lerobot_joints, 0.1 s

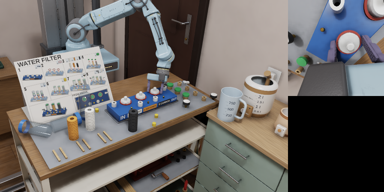R joints -54 58 -35 97 2 31 62, 584 221 867, 29 -31 -90, -70 -72 2, 58. Torso joints 567. Base. Camera 1547 -616 1584, -69 52 -51, 58 81 5
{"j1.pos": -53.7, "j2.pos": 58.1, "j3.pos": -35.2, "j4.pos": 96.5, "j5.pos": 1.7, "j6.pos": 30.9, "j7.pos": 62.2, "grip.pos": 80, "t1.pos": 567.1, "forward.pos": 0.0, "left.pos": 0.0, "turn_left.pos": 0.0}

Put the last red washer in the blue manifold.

{"j1.pos": -53.6, "j2.pos": 58.3, "j3.pos": -35.1, "j4.pos": 96.3, "j5.pos": 1.6, "j6.pos": 31.3, "j7.pos": 62.0, "grip.pos": 67, "t1.pos": 567.1, "forward.pos": 0.0, "left.pos": 0.0, "turn_left.pos": 0.0}
